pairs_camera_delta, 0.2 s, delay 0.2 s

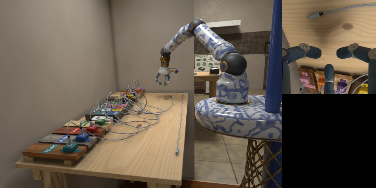R 173 -70 1508, -1 90 44, -69 31 -66, 30, tips 0 -23 133, 20 11 133, -20 12 133. Base. Camera 395, -6 -97 -23

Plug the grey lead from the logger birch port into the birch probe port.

position x=+49 y=+31 z=+27 rotation rx=+9.7 ry=-8.9 rz=-16.4 grip=+1 thumb thumb_x=+0 thumb_y=+0 thumb_z=+0 index index_x=+0 index_y=+0 index_z=+0 middle middle_x=+0 middle_y=+0 middle_z=+0 | base forward=+0 left=+0 turn_left=+0.0
